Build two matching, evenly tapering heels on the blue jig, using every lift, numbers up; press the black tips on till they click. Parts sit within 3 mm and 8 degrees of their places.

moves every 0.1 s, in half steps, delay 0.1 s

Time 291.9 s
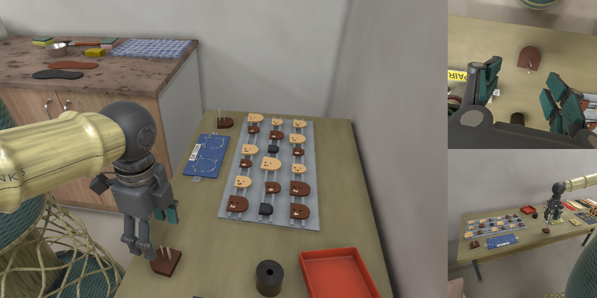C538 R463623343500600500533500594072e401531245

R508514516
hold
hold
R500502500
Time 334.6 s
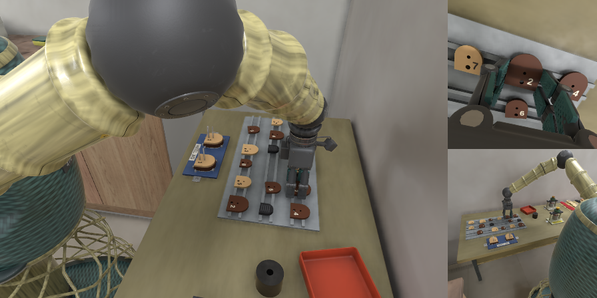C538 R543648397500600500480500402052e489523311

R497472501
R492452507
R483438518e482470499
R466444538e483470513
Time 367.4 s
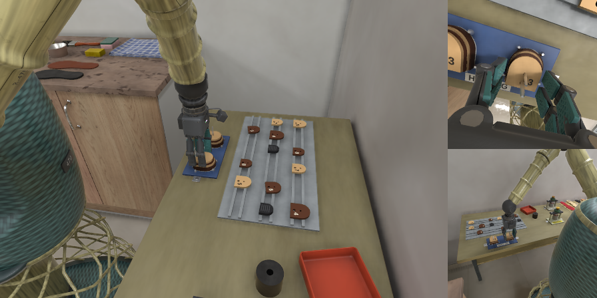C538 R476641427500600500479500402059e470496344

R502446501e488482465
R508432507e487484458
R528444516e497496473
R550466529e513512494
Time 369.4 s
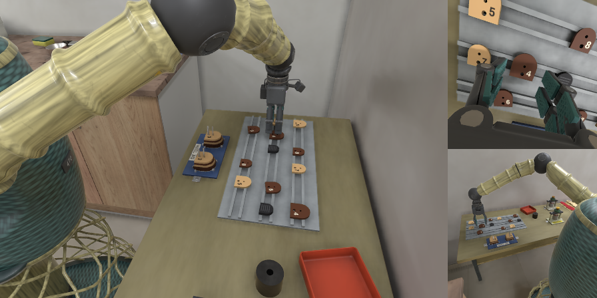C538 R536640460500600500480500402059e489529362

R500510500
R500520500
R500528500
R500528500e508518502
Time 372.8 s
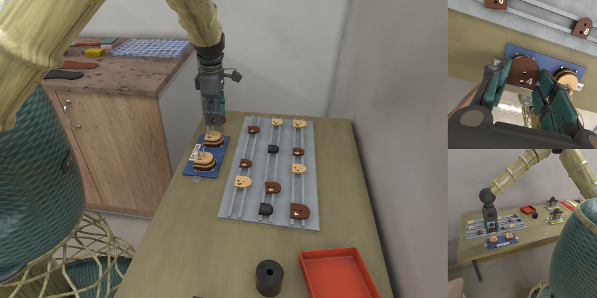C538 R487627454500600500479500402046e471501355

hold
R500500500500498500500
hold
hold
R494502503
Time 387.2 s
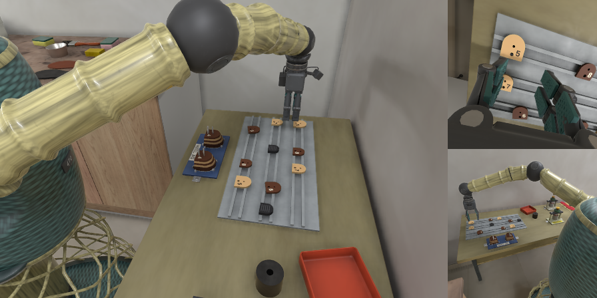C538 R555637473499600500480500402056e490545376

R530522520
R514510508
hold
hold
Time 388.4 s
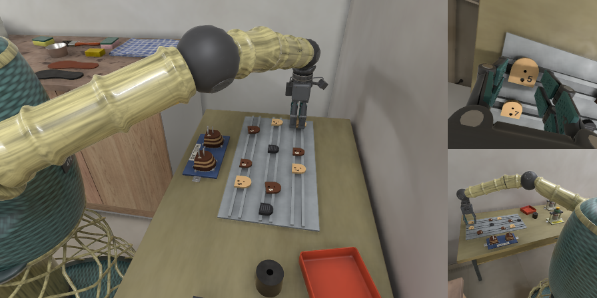C538 R558648476500600500480500402056e491555382

R500502500500500500483
R500500500
R503500499
hold
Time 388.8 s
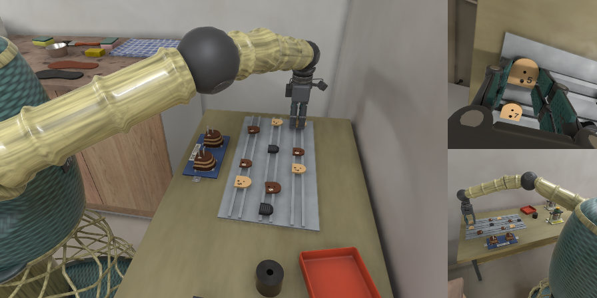C538 R559648476500600500480500402043e491555382

hold
R500498500500500500494
hold
hold
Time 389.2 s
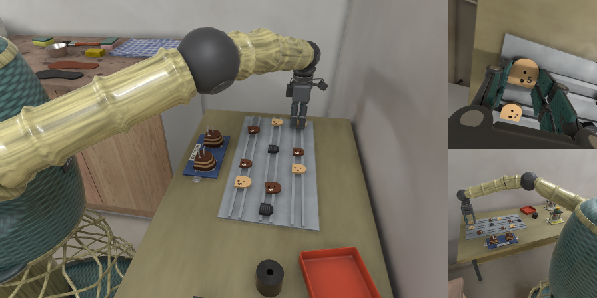C538 R559648476500600500480500402043e491555382

hold
R498486499
R496468500
R486446497e497464485
R471436490e495446472
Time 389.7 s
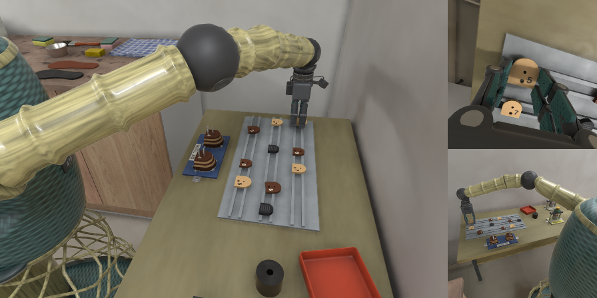C538 R558643476500600500480500402043e490550381

R445444480e493426457
R417462471e490418446
R404474466e484416443
R398482465e481422445
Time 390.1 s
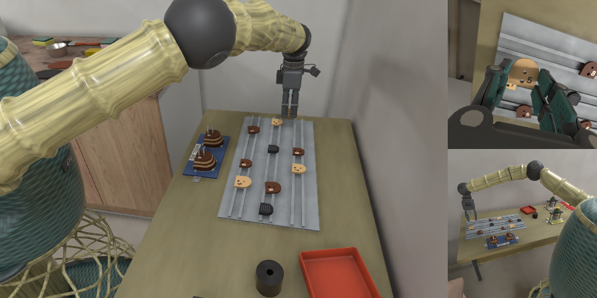C538 R544633471501600500480500402043e488532370

R395486463e478428450
R395486463e475432456
R396484464e473436459
R395484465e471440463
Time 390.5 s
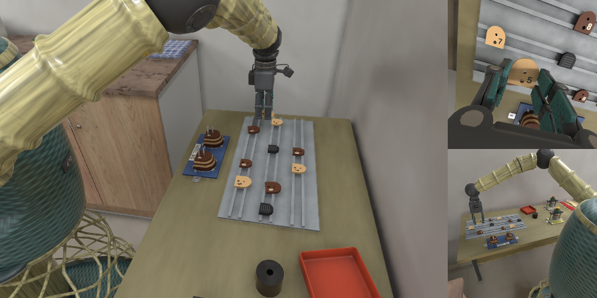C538 R522629463501600500480500402043e482516360

R395486463499498502500e469442466
R395488465e467446469
R405492476e470456483
R418500486e475468495
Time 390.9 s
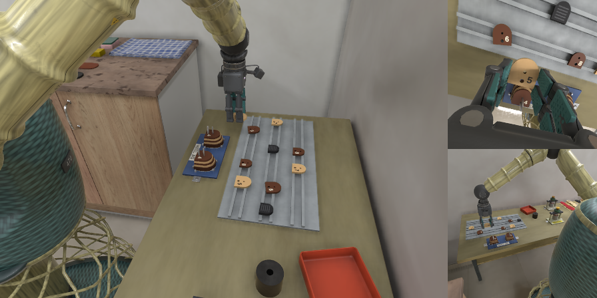C538 R496626455501600500481501402043e474504354

R440506496
R461510500
R482506503
R495502501
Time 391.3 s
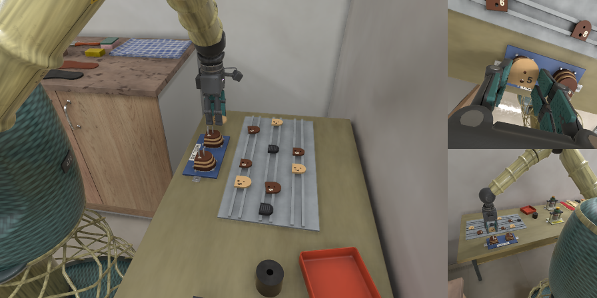C538 R487627454500600500480500402043e471501355

hold
hold
R493502500
R486506504
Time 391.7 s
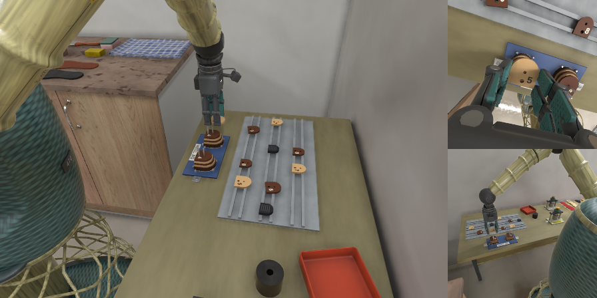C538 R487627454500600500480500402043e471501355

R481508505
R478510506
R482512503
R489514503e501504510
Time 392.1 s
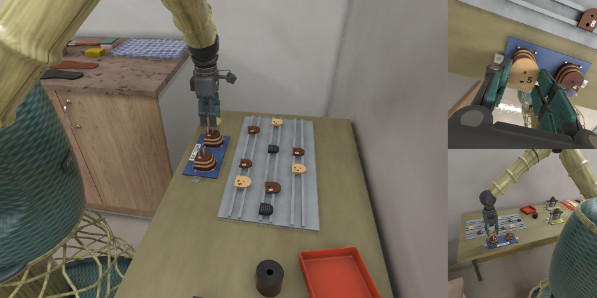C538 R483629455500600500480500402043e470500358

R496514502e503506506
R500512500e503506506
R500510500e502504504
R498510499e501504505
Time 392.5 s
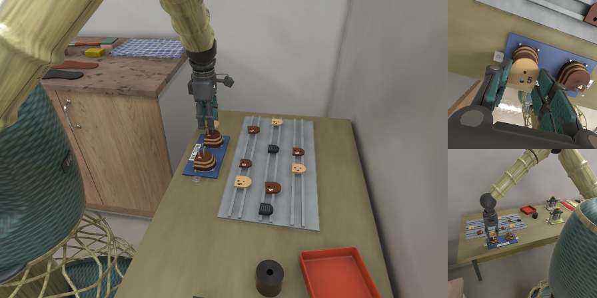C538 R482632455500600500480500402043e470501359

R500512500e501504505
R500510500e504506505
R500506500e503504502
Re499500502
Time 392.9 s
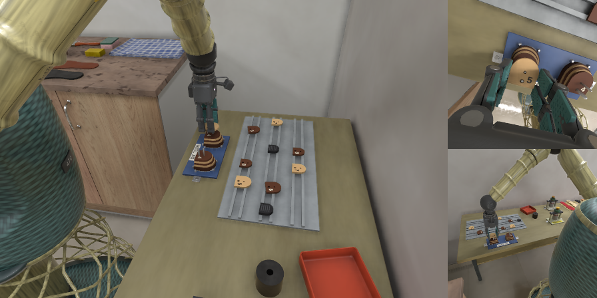C538 R482634455500600500480500402043e471502360

hold
hold
R500508500
R500518500e505508507
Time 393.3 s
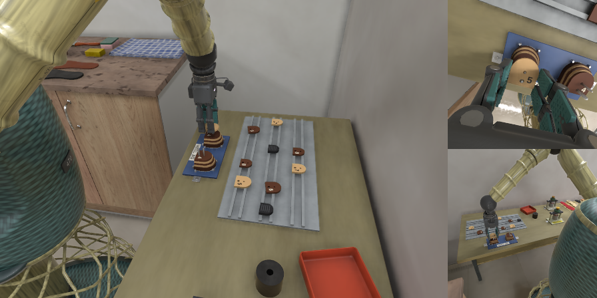C538 R482635455500600500480500402043e471502361

R499520502e507510508
R500518500e504508509
R500514500e502506508
R500510500e501506505
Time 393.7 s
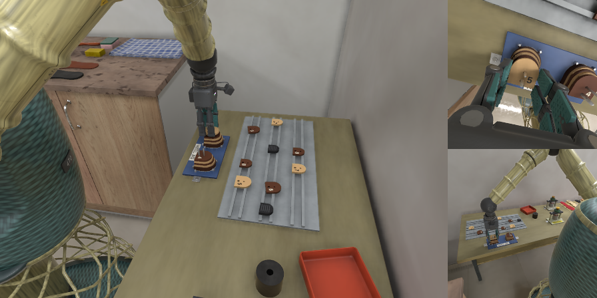C538 R482639455500600500480500402043e472504362

R500506500e501504503
R500504500499500497510e501502503
Re501500503
R499500502500500500500
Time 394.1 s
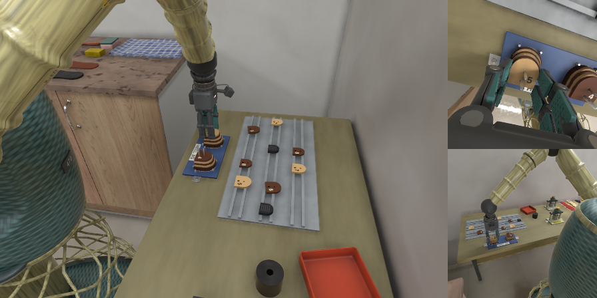C538 R482640455501600499480500402053e472504363

hold
hold
hold
R500488500
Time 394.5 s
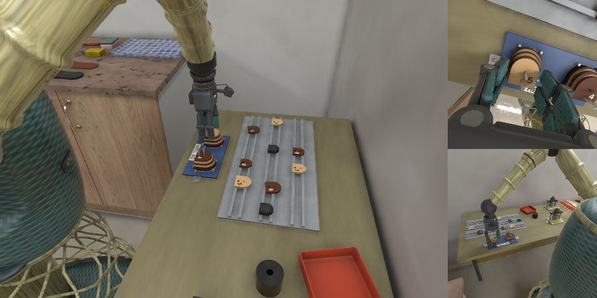C538 R482640455501600499480500402053e472505363

R501472498
R502452492
R505444482
R515458462e499482446
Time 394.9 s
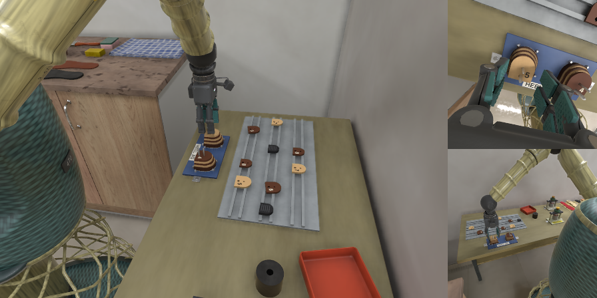C538 R483630452501600500481500402053e470500357

R528480440e507492435
R538498421e512496426
R540508410e512500422
R542514406499502502500e511502421
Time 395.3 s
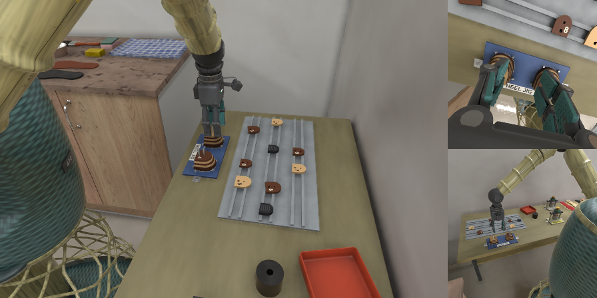C538 R490629437501600500480500402053e472499341

R542514406e510504423
R543516405500500500500e508506422
R541520408500500500500e508510426
R534528420e508514442
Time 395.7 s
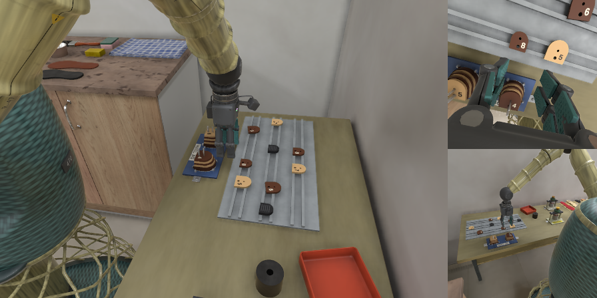C538 R500634414500600501480501402053e474500324

R530534436e509516459
R519532458e510514478
R512522475
R504512489
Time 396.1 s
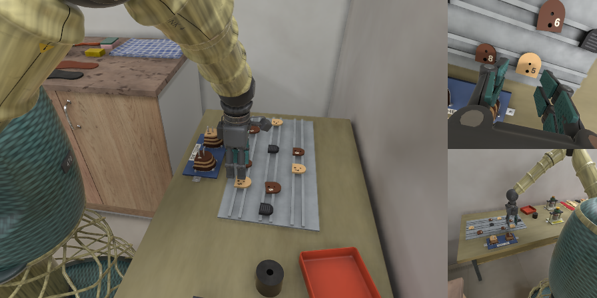C538 R505640405500600500480500402053e476504317

hold
hold
hold
R501508498
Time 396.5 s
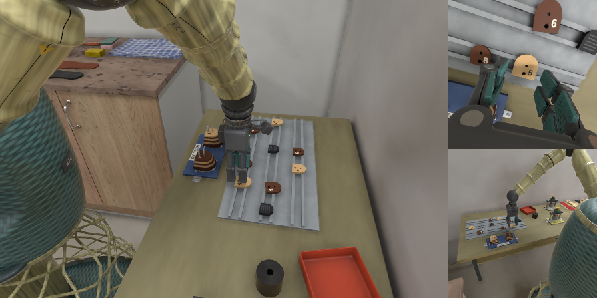C538 R505640405500600500480500402053e476504317

R502518497
R502526497
R501526498
R498522499
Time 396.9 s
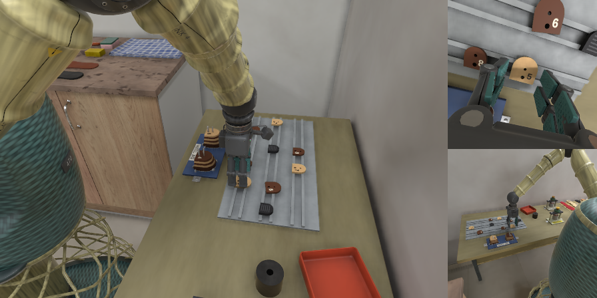C538 R505646404500600500480500402053e478505319

R498516499e508510502
R500510500
R500504500500500500485
R502500501
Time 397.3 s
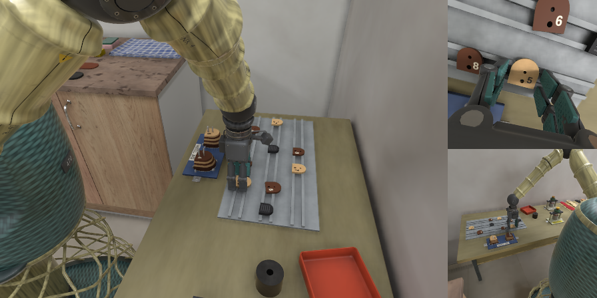C538 R505648404500600500480500402047e479507320

hold
hold
hold
R500488500500500500495
R500474500
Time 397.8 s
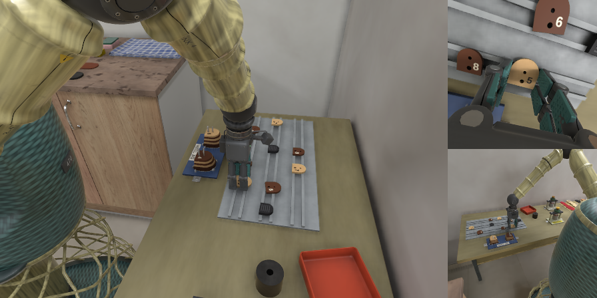C538 R505647404500600500480500402043e479506319

R500454500500500500504e484482479
R497440501e478478474
R491432508e474472481
R481434521e474472492
